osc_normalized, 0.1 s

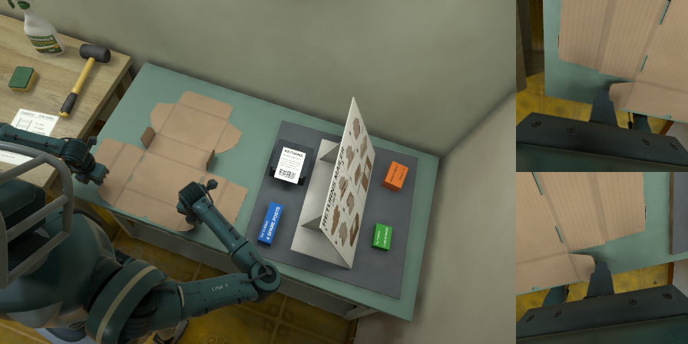R 361 -144 61, 0 -2 -100, 17 -99 2, 0. L 297 226 62, 1 2 -100, 18 -98 -1, 0. Base. Camera 82 -461 1262, 40 18 -90, 51 -86 5

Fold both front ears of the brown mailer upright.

[0.010, -0.051, -0.048, 0.000, 0.000, 0.000, 1.00, -0.008, 0.053, -0.051, 0.000, 0.000, 0.000, 1.00, 0.000, 0.000, 0.000]
